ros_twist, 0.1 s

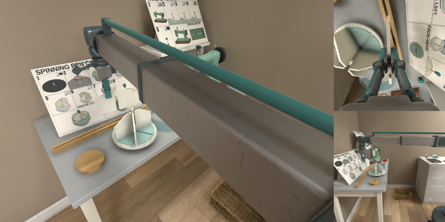R 1047 -143 176, 0 0 -100, 97 -24 0, 5. Base. Camera 402 121 541, 60 -57 -56, -68 -73 2

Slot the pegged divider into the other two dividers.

twist: {linear: {x: -0.043, y: -0.010, z: 0.110}, angular: {x: 0.01, y: -0.02, z: -0.68}}
gripper: {position: 0.000}
cmd_vel: {linear: {x: 0.000, y: 0.000}, angular: {z: 0.00}}
